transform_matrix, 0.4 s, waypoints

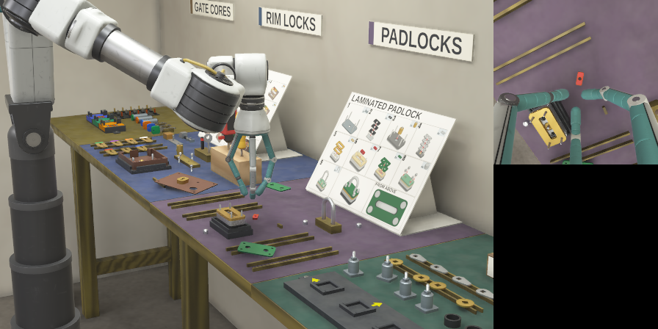R 491 -117 71, 0 0 -100, 66 -75 0, 22, tips 0 -18 199, 14 8 199, -15 9 199. Base. Camera -129 -1791 628, 33 91 -26, 94 -34 -1
matrix: 0.752 0.659 -0.003 0.491 0.659 -0.752 -0.001 -0.117 -0.003 -0.002 -1.000 0.071; gripper: 0.022; thumb: 0.000 -0.018 0.199; index: 0.014 0.008 0.199; middle: -0.015 0.009 0.199
base: 0.000 0.000 0.000

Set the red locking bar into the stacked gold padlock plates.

matrix: 0.852 0.523 -0.003 0.502 0.523 -0.852 -0.002 -0.110 -0.004 0.000 -1.000 0.052; gripper: 0.024; thumb: 0.000 -0.019 0.200; index: 0.016 0.009 0.199; middle: -0.016 0.010 0.200
base: 0.000 0.001 0.000
